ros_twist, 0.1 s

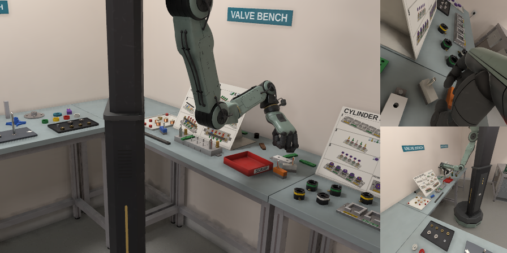R 506 196 81, 0 -1 -100, 37 -93 1, 15, tips 23 33 129, 23 80 131, 8 52 89, -13 48 79. Base. Camera -63 -1244 666, 12 94 -31, 99 -12 3

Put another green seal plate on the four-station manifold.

twist: {linear: {x: 0.093, y: 0.227, z: -0.022}, angular: {x: 0.00, y: 0.00, z: 0.00}}
gripper: {position: 0.015}
thumb: {thumb_x: 0.000, thumb_y: 0.000, thumb_z: 0.000}
index: {index_x: 0.000, index_y: 0.000, index_z: 0.000}
middle: {middle_x: 0.000, middle_y: 0.000, middle_z: 0.000}
ring: {ring_x: 0.000, ring_y: 0.000, ring_z: 0.000}
cmd_vel: {linear: {x: 0.000, y: 0.000}, angular: {z: 0.00}}
